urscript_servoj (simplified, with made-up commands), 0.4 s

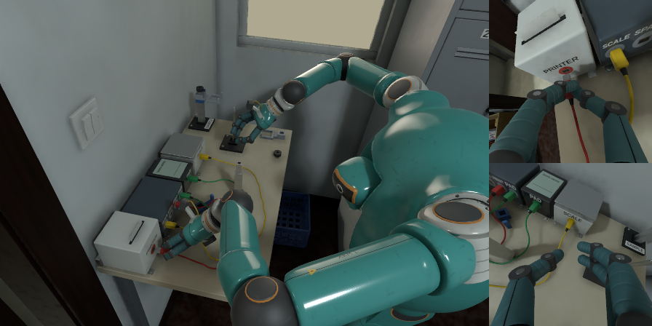R joints 51 75 -45 131 45 -65 130, 491 -227 129, 68 16 -71, 44 -87 22, 20, tips 0 -19 145, 12 18 147, -12 19 147. L joints 81 54 -87 110 -147 76 -24, 562 191 53, 69 17 -70, -21 -88 -42, 0, tips 0 10 144, 12 4 143, -12 -14 147. Torso joints 484. Base. Camera 300 606 745, 15 -74 -65, -97 -23 4
right: servoj([0.8880, 1.3073, -0.7818, 2.2782, 0.7868, -1.1395, 2.2722])
right: rq_move(215)
right: set_thumb([0.000, -0.019, 0.145])
right: set_index([0.012, 0.018, 0.147])
right: set_middle([-0.012, 0.019, 0.147])
left: servoj([1.4213, 0.9474, -1.5263, 1.9232, -2.5643, 1.3266, -0.4120])
left: rq_move(255)
left: set_thumb([0.000, 0.010, 0.144])
left: set_index([0.012, 0.004, 0.143])
left: set_middle([-0.012, -0.014, 0.147])
set_torso([0.484])
set_base([0.000, 0.000, 0.0000])

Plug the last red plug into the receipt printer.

right: rq_move(214)
right: set_thumb([0.000, -0.018, 0.145])
right: set_index([0.012, 0.017, 0.147])
left: servoj([1.4232, 0.9378, -1.5230, 1.8858, -2.5568, 1.3031, -0.4309])
left: set_thumb([0.000, -0.003, 0.138])
left: set_index([0.012, 0.008, 0.141])
left: set_middle([-0.012, 0.001, 0.141])
